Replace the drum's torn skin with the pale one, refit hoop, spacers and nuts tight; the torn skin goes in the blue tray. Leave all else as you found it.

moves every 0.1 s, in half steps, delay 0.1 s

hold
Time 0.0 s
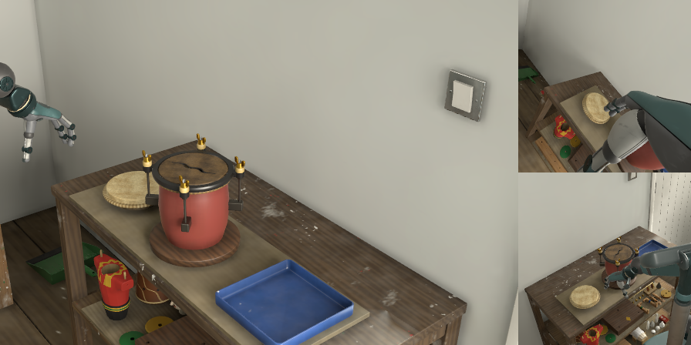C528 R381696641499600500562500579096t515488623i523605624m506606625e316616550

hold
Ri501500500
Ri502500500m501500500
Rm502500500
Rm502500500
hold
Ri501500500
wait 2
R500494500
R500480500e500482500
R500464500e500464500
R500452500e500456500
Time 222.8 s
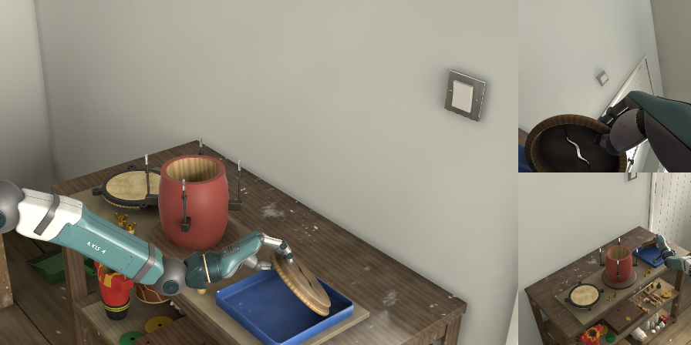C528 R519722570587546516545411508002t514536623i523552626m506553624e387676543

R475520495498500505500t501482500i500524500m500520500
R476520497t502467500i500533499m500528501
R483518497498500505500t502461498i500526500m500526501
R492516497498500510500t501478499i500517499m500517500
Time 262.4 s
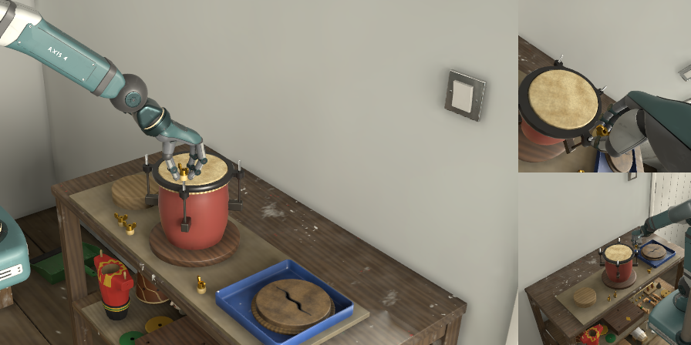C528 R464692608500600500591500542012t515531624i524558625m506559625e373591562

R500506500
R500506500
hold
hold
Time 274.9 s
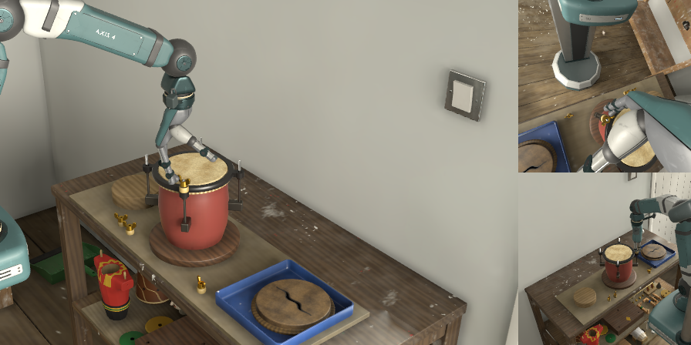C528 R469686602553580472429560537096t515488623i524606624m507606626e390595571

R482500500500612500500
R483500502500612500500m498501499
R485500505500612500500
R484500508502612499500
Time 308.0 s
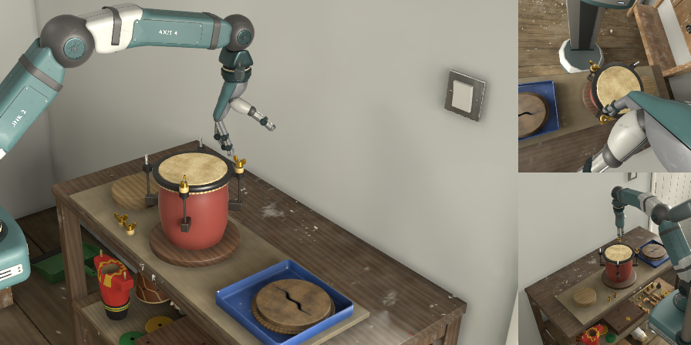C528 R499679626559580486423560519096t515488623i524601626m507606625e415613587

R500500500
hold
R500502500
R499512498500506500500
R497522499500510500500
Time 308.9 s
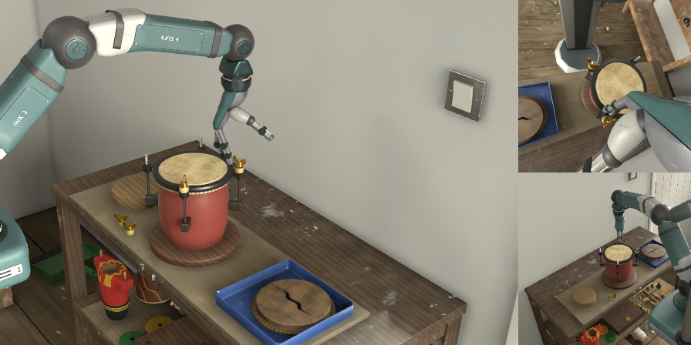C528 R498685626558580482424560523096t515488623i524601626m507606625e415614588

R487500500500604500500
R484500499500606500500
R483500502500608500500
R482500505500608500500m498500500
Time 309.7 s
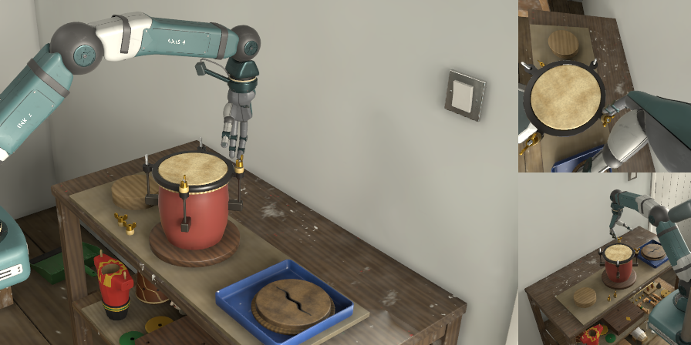C528 R488685627480580443527560575096t515488623i524601626m507607625e418617589

R495500516500608500500
R497502517500608500500m498498500
R501502515500608500500m498498500
R503500514500608500500m498498500
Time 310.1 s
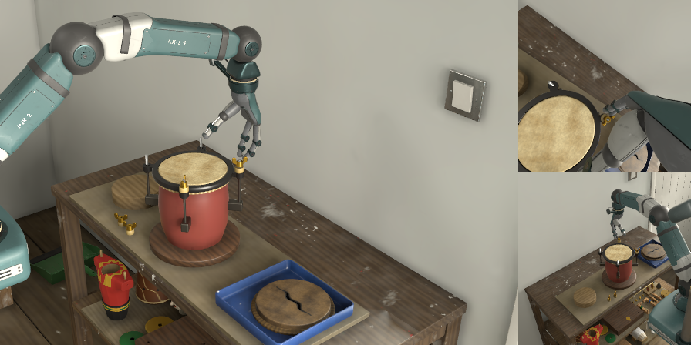C528 R486685632445580475573560533096t515488623i524602626m506607625e418617588

R505500513500610500500
R508500512500610500500m498497501
R512500510500608500500m499497501
R511500508500608500500
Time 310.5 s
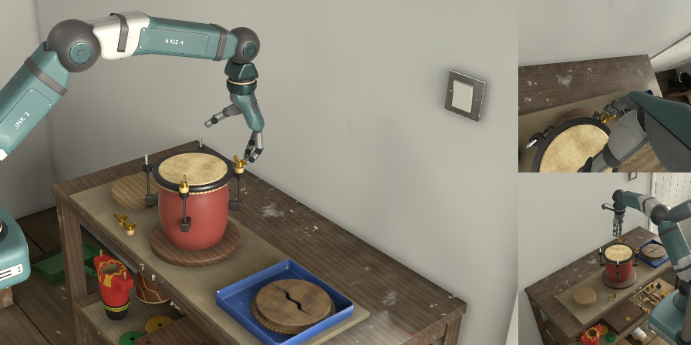C528 R488685637444580523574560470096t515488623i524602626m506607625e417615587

R512500505500610500500
R513500503500610500500m499497500
R514502502501608502500
R515500499499608503500
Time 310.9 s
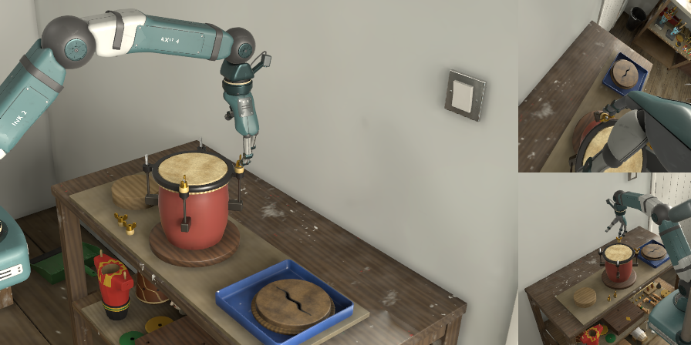C528 R492686639479580556529560426096t515488623i524602626m507606625e415613586

R513500495499608503500
R512500494500608500500
R509500491500608500500
R506500490500600500500
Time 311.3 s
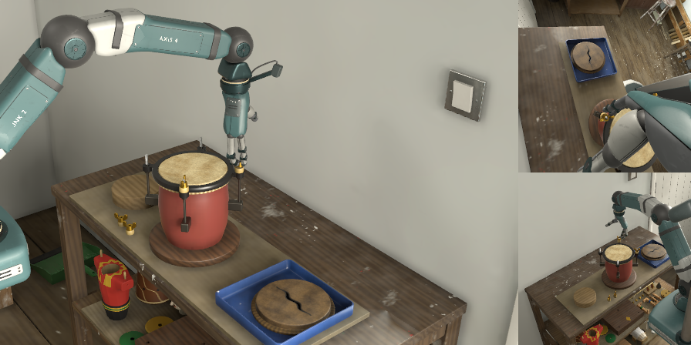C528 R498686638526580555467561428096t515488623i524602626m507606625e415613587

R504500495500564500500
Rm498499501
hold
hold
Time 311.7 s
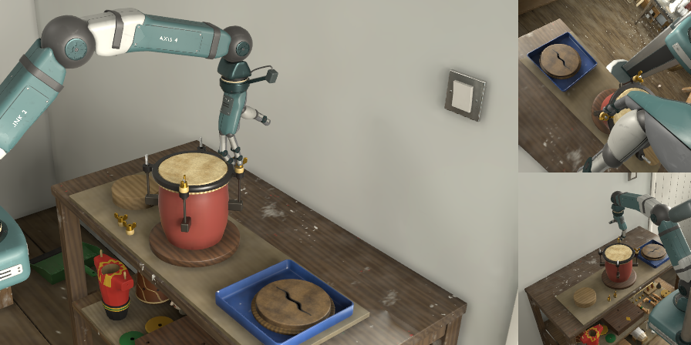C528 R499686636544579541442561446096t515488623i524602626m507606625e415613588

hold
hold
Rm498499500
hold
R496498502500494500500
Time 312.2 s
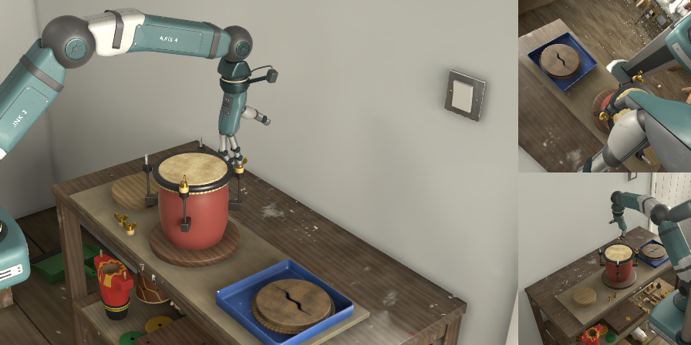C528 R499686636544580541442561446096t515488623i524602626m506606626e415613588

R491486505500462500500
R482474509500426500500
R477476512500404500500
R473486514498392501500m501500500
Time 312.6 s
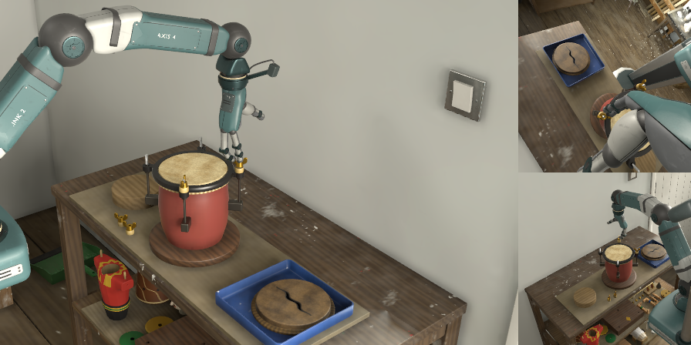C528 R497683638531580552459561432096t515488623i524602626m505605626e413612587

R471494510500386500500m502501500
R469498505500384500500
R467500497500386500500
R469500491500386500500
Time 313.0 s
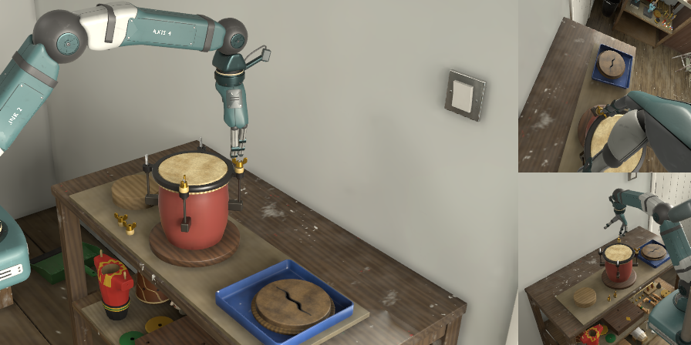C528 R489681640482580558524560424096t515488623i524602625m506606626e412610586

R472500485500386500500
R475500477500386500500
R481500472500384500500
R488498468500384500500
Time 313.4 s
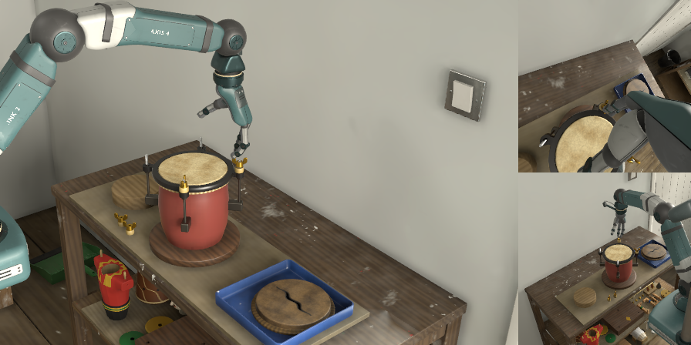C528 R481681636445580525573560468096t515488623i524602625m506606626e411609585

R494500467500386500500
R501500466500386500500
R509500469500386500500
R516500469498386501500
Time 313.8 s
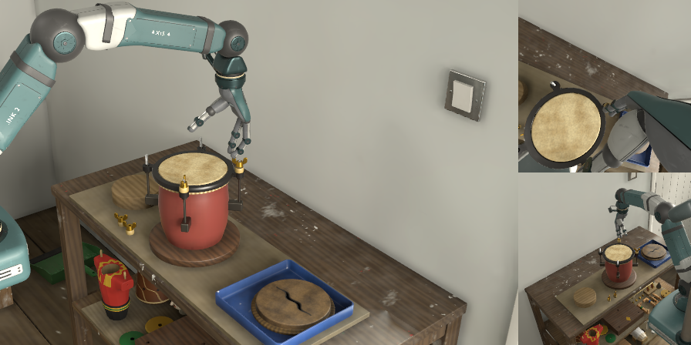C528 R480681627446580474572560535096t515488623i524602625m506606626e412609584

R520500474498386501500
R525500478500384500500
R529500483500384500500
R533500490500386500500
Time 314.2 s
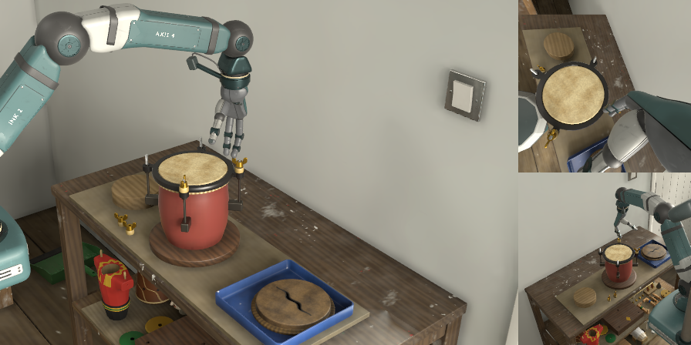C528 R485681620484580442521560577096t515488623i524602625m506606626e413611584

R533500499500386500500
R531500504500386500500
R530500511500386500500
R527500518500386500500
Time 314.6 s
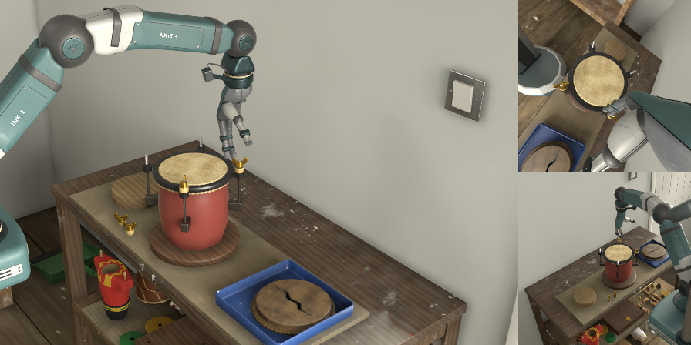C528 R493681619528580447463560571096t515488623i524602625m506606626e415612585

R523504522500386500500
R518508527500386500500
R512520528500394500500
R506528526500410500500
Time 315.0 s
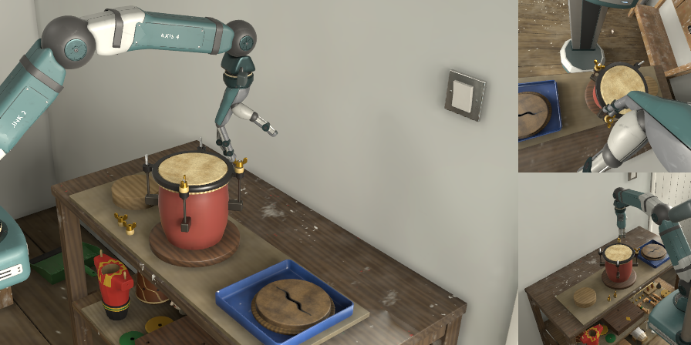C528 R500682625560580493421560510096t515488623i524603625m506606626e415613587

R502518517500446500500
hold
R498500501
hold
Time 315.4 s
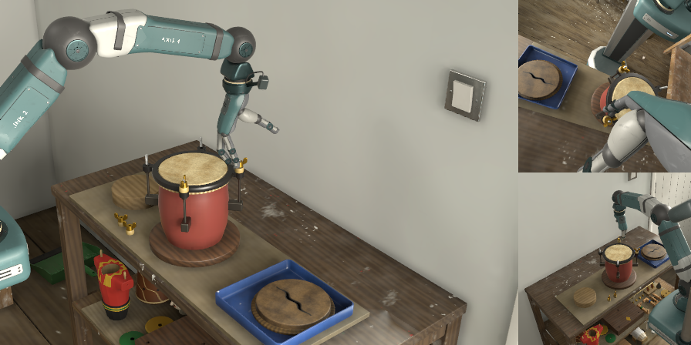C528 R501686630557580518424560475096t515488623i524603625m506606626e416614587

hold
R495500498500546500500
R490500494500590500500
R487500493500608500500
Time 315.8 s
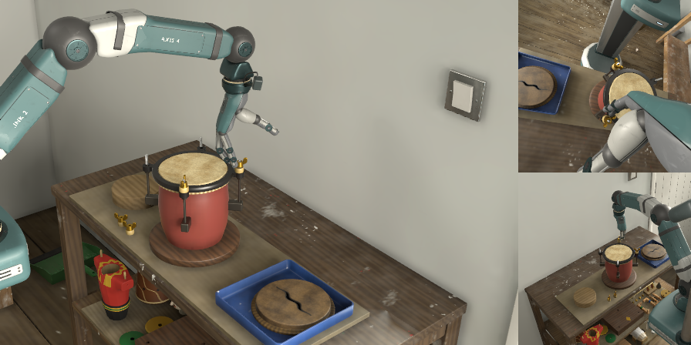C528 R500686629560580505420560494096t515488623i524603625m507606626e416614587

R485500492500610500500
R482500491500612500500m498500499
R481500494500612500500
R481500498500612500500
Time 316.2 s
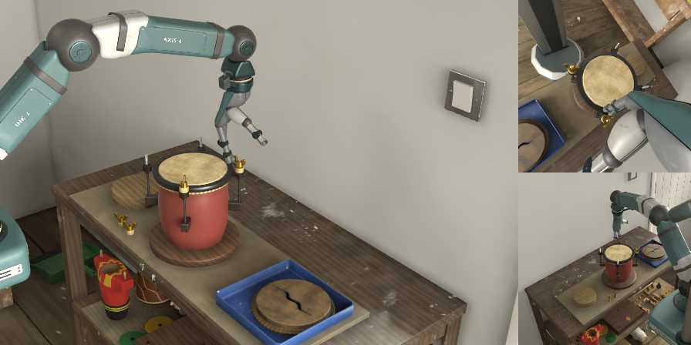C528 R496686625544580459441560554096t515488623i524603625m508606625e417615589

R481500503500612500500
R483500506500612500500m498500500
R485500510502612499500
R487500514501612497500
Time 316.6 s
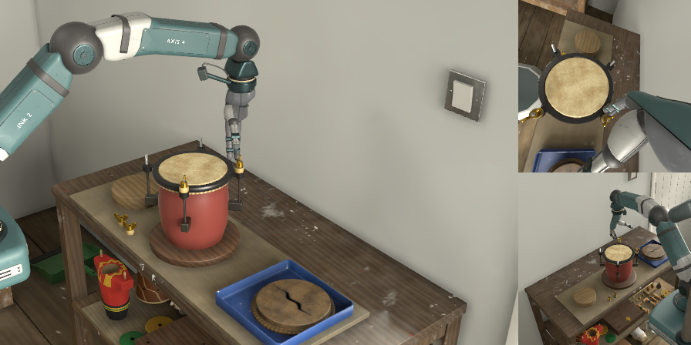C528 R490686625499580440501560580096t515488623i524603625m507607625e418617589

R489500514500612500500m497500500
R492500515500612500500
R495500516500612500500m497499501
R499500516502612499500m498499501
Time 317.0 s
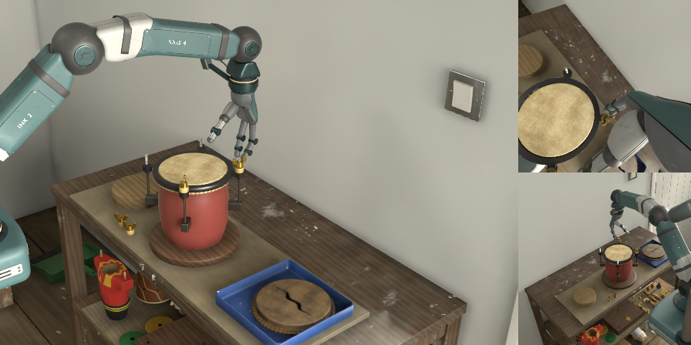C528 R486686630455580460560560553096t515488623i524603625m506607625e419617589

R504500516500612500500
R505500515500612500500
R507502514500612500500
R510502511500612500500
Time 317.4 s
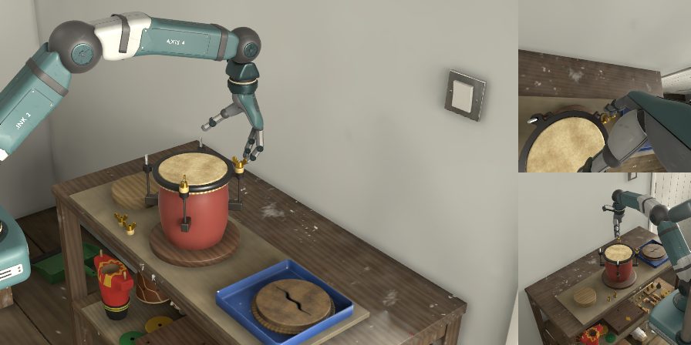C528 R487686636440580507579560491096t515488623i524604625m506608625e418616588

R513500507500612500500m499498500
R514500506500612500500
R513502504500612500500m499498500
R513500500500612500500
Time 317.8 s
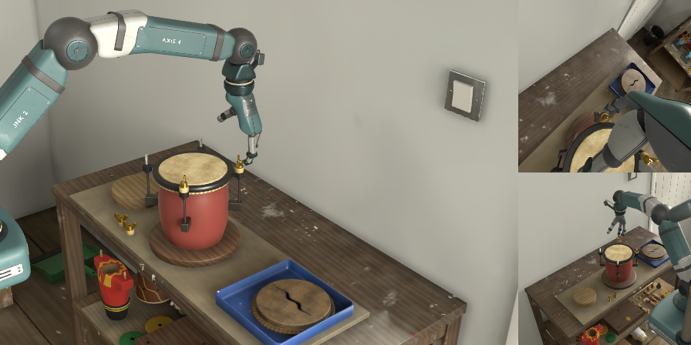C528 R491686639465580549547560435096t515488623i524604625m506607625e416614587

R514500497501612502500
R513500495499612503500m499498501
R512500494499612503500
R511500490500612500500
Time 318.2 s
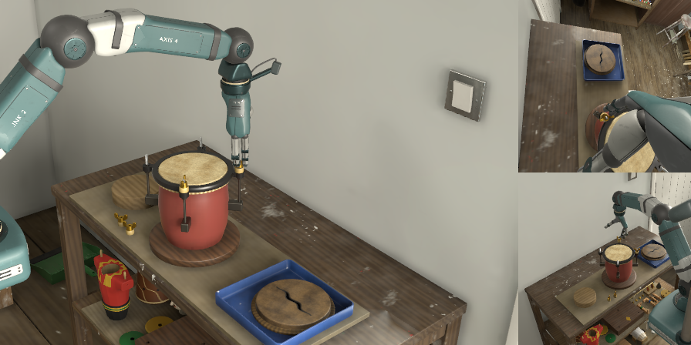C528 R496686639513580559483560422096t515488623i524604625m507606625e415613587

R508500489500604500500
R504500495500566500500m498499500
hold
hold
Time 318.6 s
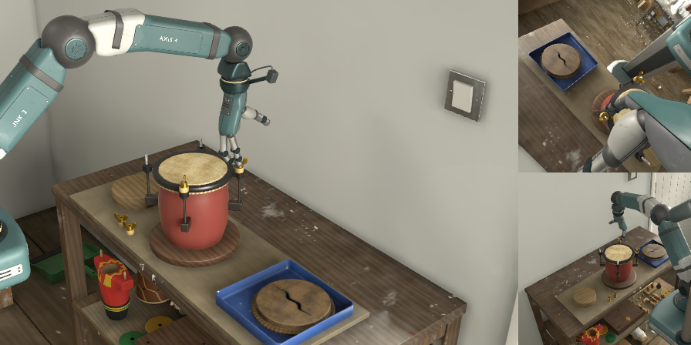C528 R499686636544580541442561446096t515488623i524604625m507606626e415613588

Rm498499500
hold
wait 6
R489486505500462500500
R482474509500424500500
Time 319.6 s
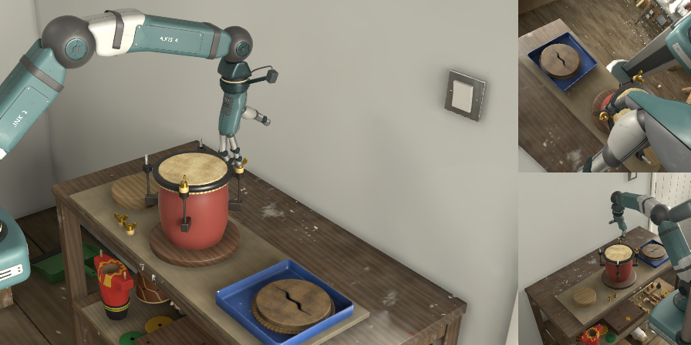C528 R499686636544580541442561446096t515488623i524604625m507606625e415613588

R475474513500400500500
R473486514498390501500m501500499
R471494510500386500500m501501499
R469498505500386500500m501501500
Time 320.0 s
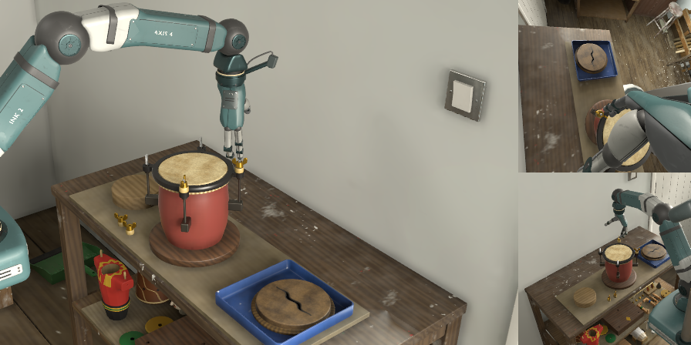C528 R493681639508580560489560421096t515488623i524604625m505605625e413611586

R467500497500386500500
R469500491500386500500
R473500482500386500500
R475500477500386500500
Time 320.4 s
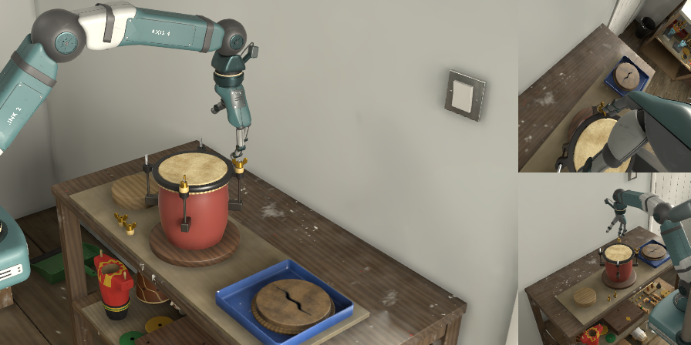C528 R485681639460580545553560440096t515488623i524604625m506606625e411610585

R482500473500384500500
R487500471500384500500
R494500467500386500500
R501500466500386500500
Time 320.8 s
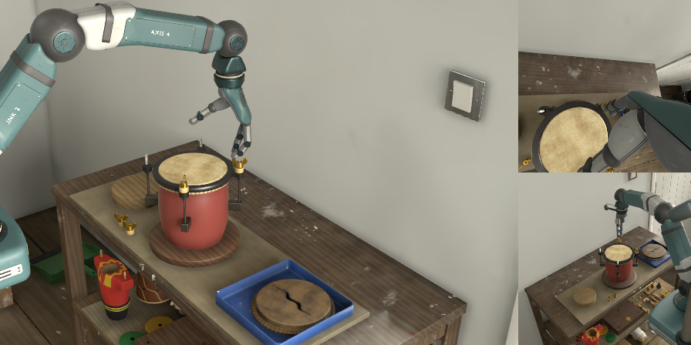C528 R480681631440580499580560501096t515488623i524604625m506606625e411609584

R508500467500386500500
R513500469498386501500
R520500474498384501500
R527500477500386500500
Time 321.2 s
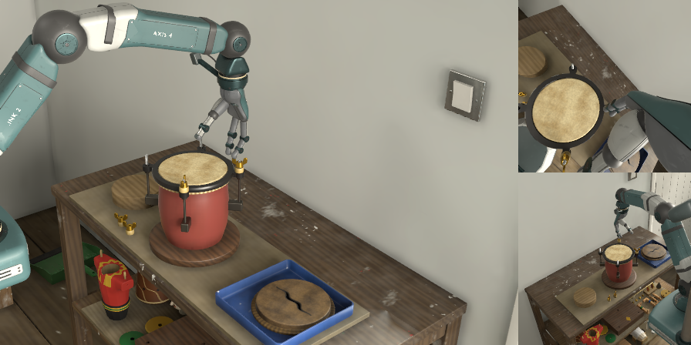C528 R482681622462580454552560561096t515488623i524604625m506606625e412610584

R530500485500386500500
R531500491500384500500
R533500499500384500500
R533500503500386500500
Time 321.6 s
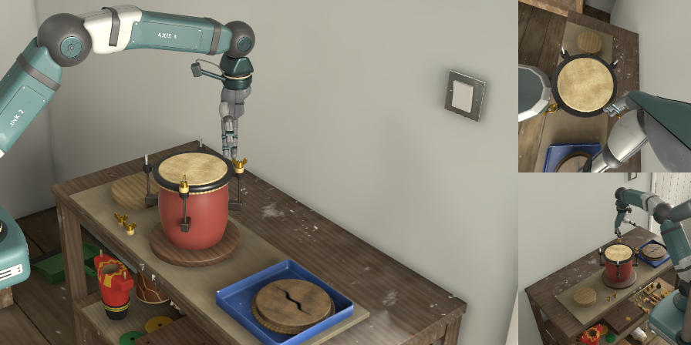C528 R490681618510580441487560579096t515488623i524604625m506606625e414612585

R530500511500386500500
R527500518500386500500
R521504523500386500500
R518508527500386500500
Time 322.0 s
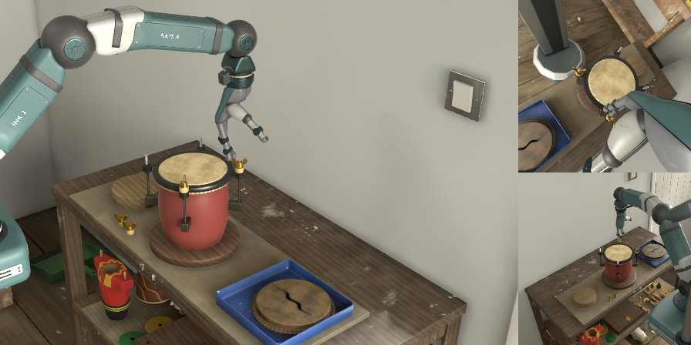C528 R498681622552580469432560542096t515488623i524604625m506606625e415613586

R512518528500396500500
R506526526500410500500
R501520515500446500500
hold
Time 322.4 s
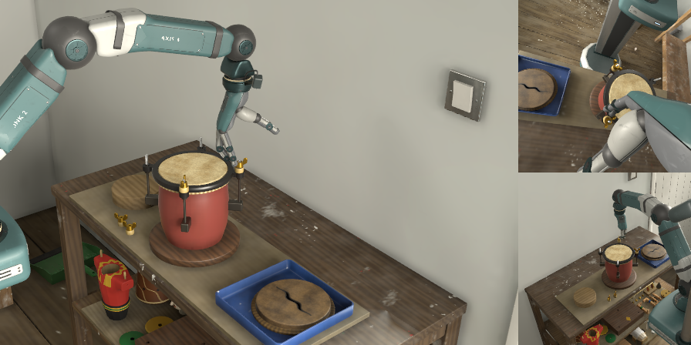C528 R501685629559580513422560482096t515488623i524604625m506606625e416614587

R500500500
R500500500500500500500
hold
hold
R495498498500546500500
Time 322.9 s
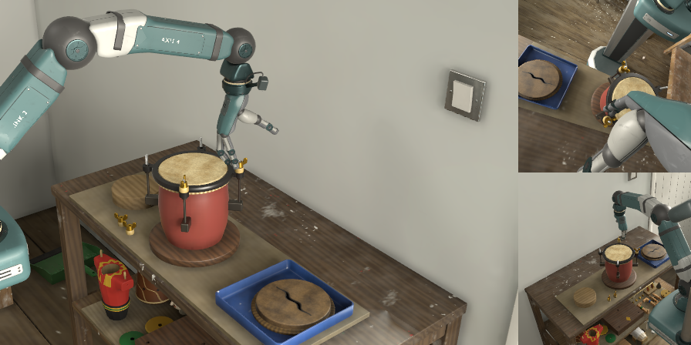C528 R501686630557580518424560476096t515488623i524604625m506606625e416614587

R491500496500592500500
R486500494500608500500
R485500492500610500500
R483502493500612500500
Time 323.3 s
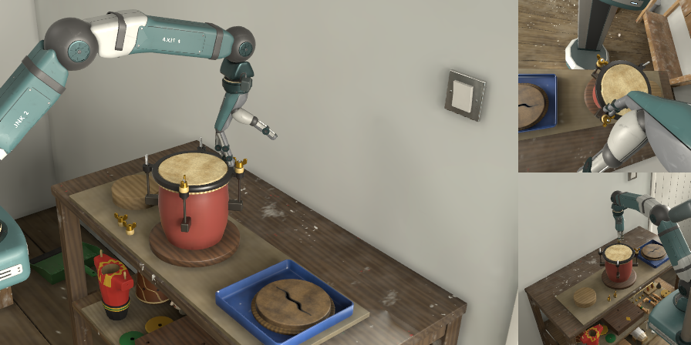C528 R499686628559580486422560518096t515488623i524604625m507606625e416615588

R482500496500612500500
R481500498500612500500
R482502500500612500500
R483500506502612499500m498501500
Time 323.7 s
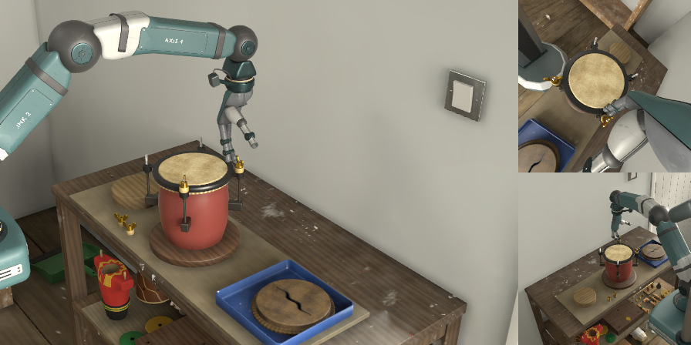C528 R494686625529580447461560570096t515488623i524604625m507606625e417616589

R485500510502612499500
R488500511500612500500
R488502513500612500500
R492502515500612500500
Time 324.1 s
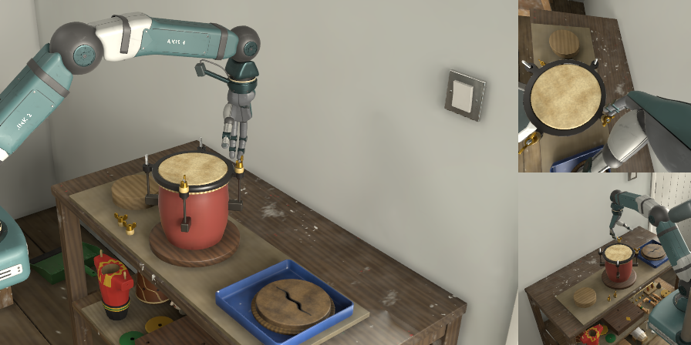C528 R488686627481580443525560576096t515488623i524604625m507607625e418617589

R495500516500612500500
R499500516500612500500m498499500
R501500515500612500500
R505500515500612500500
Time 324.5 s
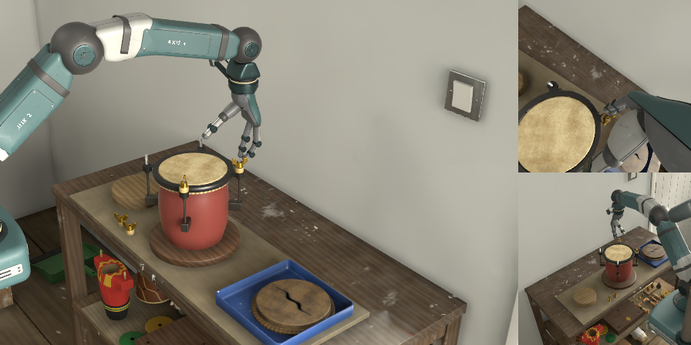C528 R486686632445580476573560532096t515488623i524604625m507608625e418616588

R509502513500612500500m498498500
R510502511500612500500
R512500510500612500500
R513500507500612500500m498498500
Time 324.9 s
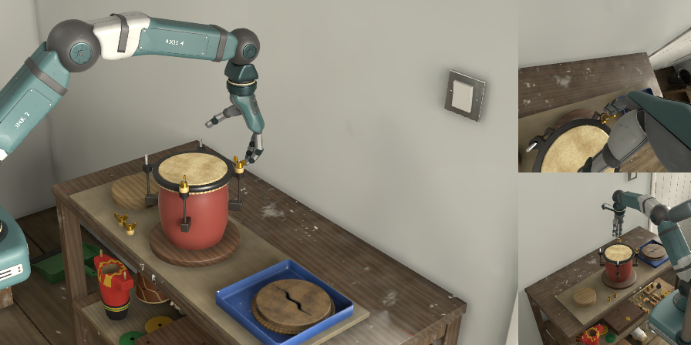C528 R488686637445580525573560467096t515488623i524604625m507607625e417615587

R515500503500612500500m498498501
R515500499500612500500m498497501
R514500497501612502500
R513500495499612503500
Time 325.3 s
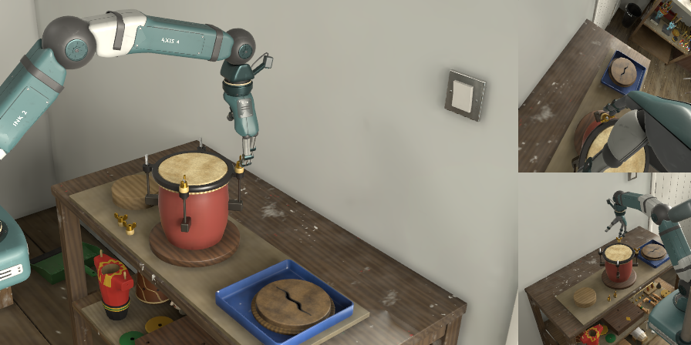C528 R493686639482580558525560424096t515488623i524604625m506607625e415613587

R512500494499612503500
R509500491500612500500
R506500490500604500500
R504500494500566500500
